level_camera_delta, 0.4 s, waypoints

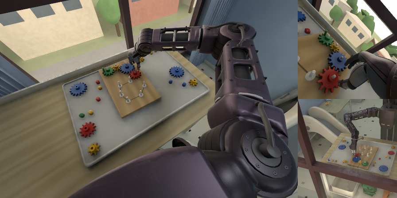R -73 413 462, 0 100 0, -61 0 80, 42, tips 12 11 105, 20 66 106, 5 66 105, -8 34 51, -18 33 46. Base. Camera 492, 0 86 52, 100 0 0

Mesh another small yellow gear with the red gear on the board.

R517512610500530500501t500501500i499501500m501501500r500500503l500500503 B500500500
